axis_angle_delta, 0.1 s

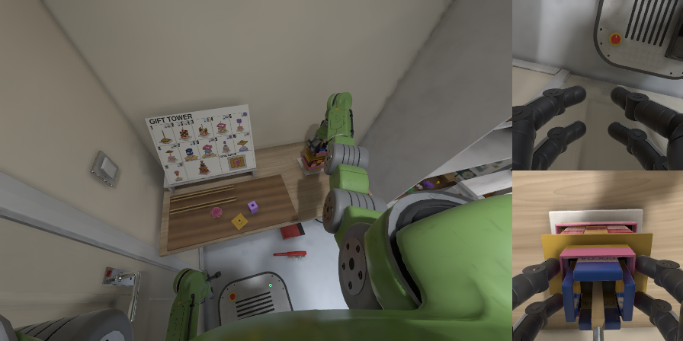R 620 -481 988, 0 1 -100, 0 100 1, 63, tips 18 -39 146, 18 40 147, -18 40 146, -18 -39 147. L 196 190 691, 0 0 -100, -98 -20 0, 21, tips 18 18 146, 18 -18 147, -18 -18 147, -18 18 147. Base. Head -14 53. Camera 104 -19 1621, 58 -14 -80, -24 -97 0

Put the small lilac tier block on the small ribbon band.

right position: 0.0 0.0 0.0; rotation: -0.32 -0.93 0.17 0.1; gripper: 7.0; thumb: 0.0 -0.3 0.0; index: 0.0 0.3 0.0; middle: 0.0 0.3 0.0; ring: 0.0 -0.3 0.0
left position: 0.0 0.0 0.0; rotation: -0.96 -0.28 -0.01 0.1; gripper: 2.1; thumb: 0.0 0.0 0.0; index: 0.0 0.0 0.0; middle: 0.0 0.0 0.0; ring: 0.0 0.0 0.0
base: 0.0 0.0 0.0
